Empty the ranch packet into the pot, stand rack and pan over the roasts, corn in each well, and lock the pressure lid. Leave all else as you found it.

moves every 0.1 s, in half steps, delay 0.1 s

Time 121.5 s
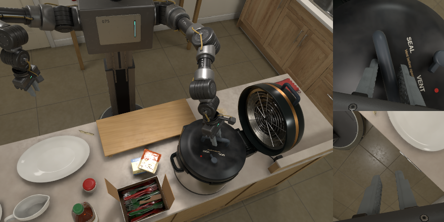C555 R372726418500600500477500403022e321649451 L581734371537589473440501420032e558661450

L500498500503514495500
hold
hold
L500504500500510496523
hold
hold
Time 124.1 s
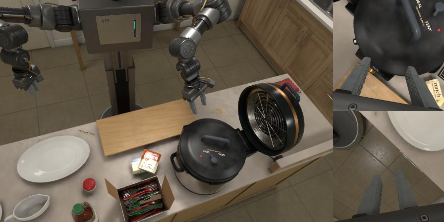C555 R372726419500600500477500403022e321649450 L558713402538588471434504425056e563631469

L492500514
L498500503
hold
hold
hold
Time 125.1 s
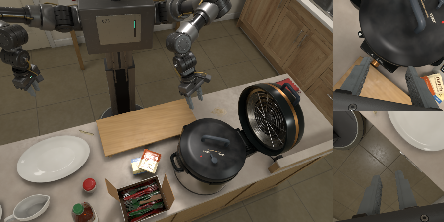C555 R372726419500600500477500403022e321649450 L556712406538588472434505425056e563628470

hold
L499500502
hold
hold
hold
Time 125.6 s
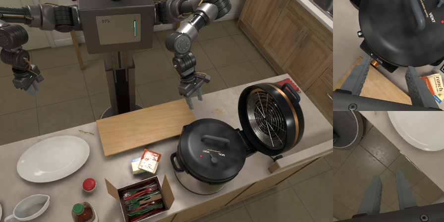C555 R372726419500600500477500403022e321649450 L555712406538588472434505425056e562628470

hold
hold
hold
hold
hold
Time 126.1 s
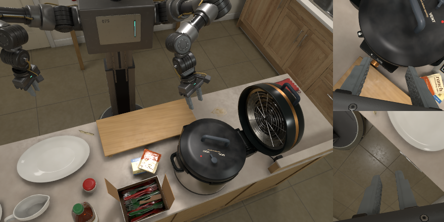C555 R372726419500600500477500403022e321649450 L555712406538588472434505425056e562628470

hold
hold
hold
hold
hold
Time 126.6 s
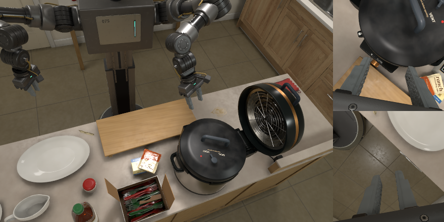C555 R372726419500600500477500403022e321649450 L555712406538588472434505425056e562628470

done
